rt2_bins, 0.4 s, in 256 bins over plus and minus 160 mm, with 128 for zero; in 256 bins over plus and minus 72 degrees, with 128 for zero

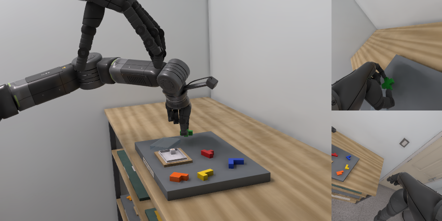R 508 -237 339, 0 0 -100, 100 0 0, 96, tips 15 -12 123, 21 106 124, 4 106 125, -13 107 122, -28 104 102. L 644 273 54, 1 0 -100, -15 -99 0, 21, tips 17 -22 107, 17 -71 108, 6 -45 63, -10 -41 57, -22 -41 51. Camera 562 -812 401, 2 97 -24, 100 -4 -6

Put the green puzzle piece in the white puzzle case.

0 127 128 128 128 128 128 0 128 128 128 128 128 128 128 128 128 128 128 128 128 128 128 106 60 133 128 126 51 239 128 128 128 128 128 128 128 128 128 127 127 127 128 127 127
